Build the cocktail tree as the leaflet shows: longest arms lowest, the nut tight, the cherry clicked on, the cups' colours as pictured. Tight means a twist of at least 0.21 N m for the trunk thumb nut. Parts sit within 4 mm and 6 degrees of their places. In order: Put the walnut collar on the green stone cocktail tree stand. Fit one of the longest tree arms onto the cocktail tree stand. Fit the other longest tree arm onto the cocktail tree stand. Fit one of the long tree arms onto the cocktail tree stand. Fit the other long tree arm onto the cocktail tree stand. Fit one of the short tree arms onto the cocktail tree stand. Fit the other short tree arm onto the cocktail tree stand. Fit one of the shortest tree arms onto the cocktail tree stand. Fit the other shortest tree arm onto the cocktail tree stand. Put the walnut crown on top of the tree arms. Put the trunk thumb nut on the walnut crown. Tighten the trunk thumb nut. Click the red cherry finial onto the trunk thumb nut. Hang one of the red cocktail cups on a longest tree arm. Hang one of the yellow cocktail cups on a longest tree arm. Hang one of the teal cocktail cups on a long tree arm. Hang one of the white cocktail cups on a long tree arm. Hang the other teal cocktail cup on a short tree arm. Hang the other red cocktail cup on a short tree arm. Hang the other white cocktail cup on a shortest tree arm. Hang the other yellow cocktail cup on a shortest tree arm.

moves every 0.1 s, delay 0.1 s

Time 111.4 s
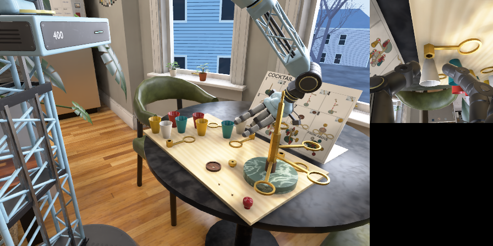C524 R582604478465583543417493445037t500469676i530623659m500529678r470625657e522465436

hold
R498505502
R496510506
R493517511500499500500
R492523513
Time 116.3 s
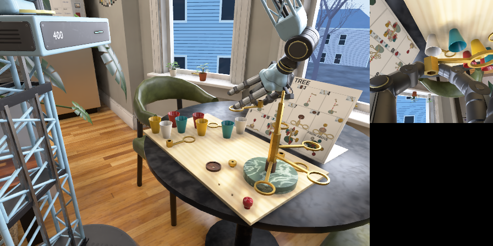C524 R577572471487584553401494486018t500478675i530619662m500519677r470626655e512421431

R495466465500525501500
R493468463500525501500
R492469460500525501500
R492471456499525501500
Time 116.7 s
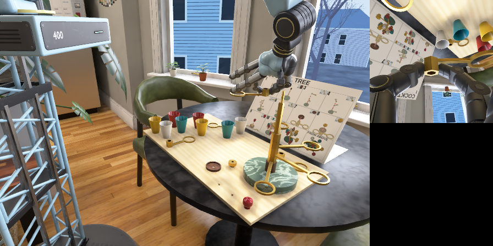C524 R576556457507583555403493524018t500478675i530619662m500519677r470626655e503403422

R492474452499524501500
R492476450500524500500
R492478449500524500500
R493479449499524501500
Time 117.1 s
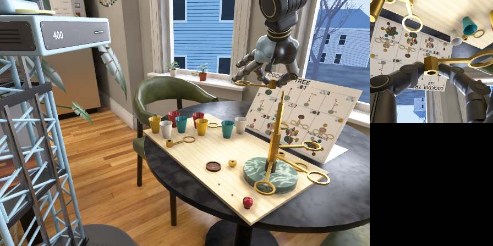C524 R574546439524583549416493554018t500478675i530619662m500519677r470626655e496392416

R494481452499522501500
R495488460500518500500
R497496469500514500500
R499503482500508500500
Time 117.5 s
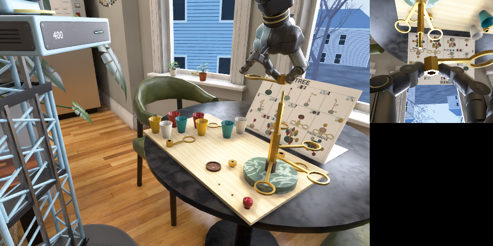C524 R573538419539584539438493578018t500478675i530619662m500519677r470626655e488383410

R500506493
R500505498
hold
R500501499500501500500
